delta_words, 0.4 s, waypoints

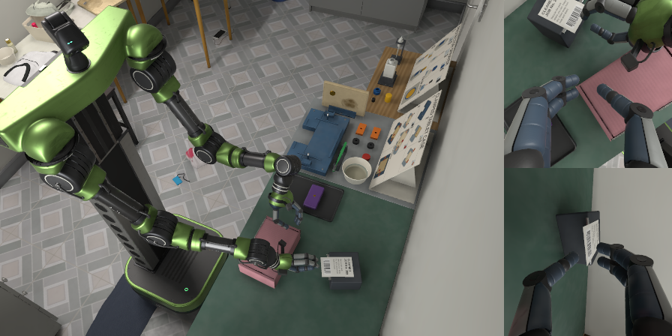R 115 1432 593, 95 31 1, 31 -95 1, 26, tips 0 -22 146, 12 21 147, -12 21 147. L 46 1367 736, 31 86 -41, -91 14 -40, 26, tips 0 22 145, 12 -21 147, -12 -21 147. Base. Camera 2323, -6 81 59, 100 7 0

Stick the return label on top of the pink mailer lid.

R left 1 down 2 open 1t500500500i500500500m500500500 L down 1 tipaway 0 close 1t500500500i500500500m500500500 B500500500
